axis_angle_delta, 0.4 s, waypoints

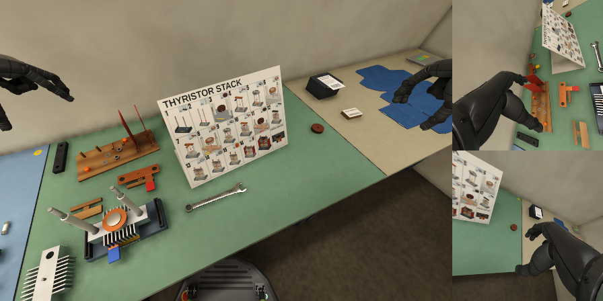R 406 -401 316, 0 0 -100, 100 0 0, 70, tips 15 4 124, 24 89 125, 7 89 125, -10 40 66, -22 39 59. L 405 400 318, 0 0 -100, -82 57 0, 96, tips 15 12 123, 24 -106 124, 7 -106 125, -10 -40 66, -21 -39 59. Base. Head 0 48. Camera 103 2 561, 62 0 -79, 0 -100 0

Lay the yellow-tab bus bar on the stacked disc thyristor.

right position: 0.1 0.0 -0.1; gripper: 6.9; thumb: 0.0 0.0 0.0; index: 0.0 0.0 0.0; middle: 0.0 0.0 0.0; ring: 0.0 0.0 0.0; little: 0.0 0.0 0.0
left position: 0.1 0.0 0.0; rotation: 0.58 -0.80 0.16 0.1; thumb: 0.1 0.0 0.0; index: 0.0 0.0 0.0; middle: 0.0 0.0 0.0; ring: 0.0 0.0 -0.1; little: 0.0 0.0 0.0
base: 3.9 2.5 -9.7
head: 0.1 0.0
